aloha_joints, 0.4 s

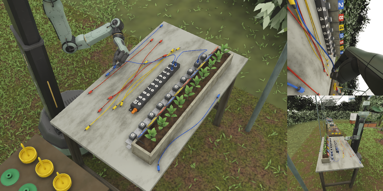R joints 23 0 116 -69 -105 11, 283 -321 918, -73 -26 -63, 23 -96 13, 0, tips 19 43 149, 22 69 151, 8 53 79, -13 51 71. Torso joints 642. Base. Camera -341 -1541 2270, 36 52 -77, 83 -56 0
[0.409, -0.005, 2.019, -1.208, -1.840, 0.191, 0.00, 0.019, 0.043, 0.149, 0.022, 0.069, 0.151, 0.008, 0.053, 0.079, -0.013, 0.051, 0.071, 0.642, 0.000, 0.000, 0.000]

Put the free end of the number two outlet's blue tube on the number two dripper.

[0.382, 0.171, 2.090, -1.130, -1.891, 0.280, 0.00, 0.021, 0.056, 0.144, 0.023, 0.057, 0.147, 0.008, 0.054, 0.076, -0.013, 0.052, 0.068, 0.642, 0.000, 0.000, 0.000]
